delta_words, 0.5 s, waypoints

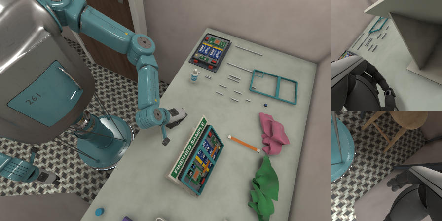R -605 831 56, -62 78 8, 72 61 -34, 96, tips 15 -12 123, 21 106 124, 4 106 125. L 37 657 259, 3 100 2, -79 4 -61, 4, tips 18 -33 107, 19 -59 109, 7 -44 67. Base. Camera 1544, -2 90 44, 100 2 0

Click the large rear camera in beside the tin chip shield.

R right 0 L left 4 up 62 away 104 ccw 6 tipleft 1 close 4t500495497i501506497m500499496 B500500500
